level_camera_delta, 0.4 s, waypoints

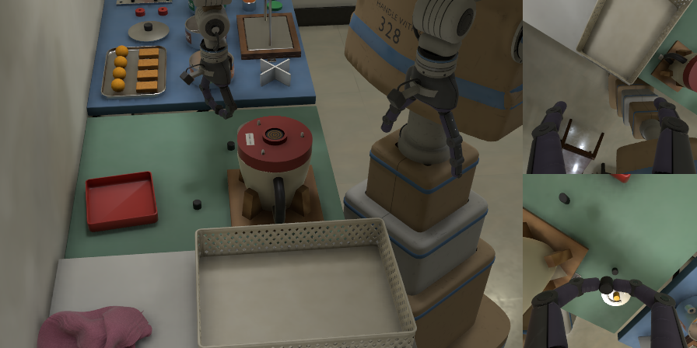R -102 966 1348, 1 100 0, -60 1 80, 14, tips 0 -20 130, 0 11 130. L 255 722 912, 0 100 0, -63 0 78, 126, tips 0 75 146, 0 -74 147. Base. Camera 1103, 0 65 76, 100 0 0

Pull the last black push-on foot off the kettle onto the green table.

R476578548500501500486t500507497i500490494 L500500501500500500500 B500500500
